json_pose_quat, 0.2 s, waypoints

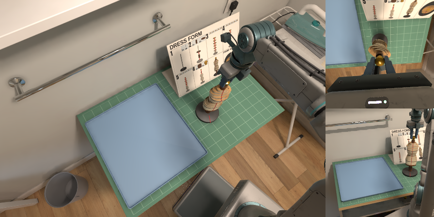R 492 -287 314, 1 0 -100, -24 -97 0, 26. Camera 432 135 893, 26 -29 -92, -74 -68 1
{"arm": {"position": [0.492, -0.287, 0.314], "rotation": [0.001, 0.993, -0.121, 0.006], "gripper": 0.026}}

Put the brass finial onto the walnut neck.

{"arm": {"position": [0.493, -0.287, 0.311], "rotation": [0.001, 0.993, -0.117, 0.005], "gripper": 0.033}}
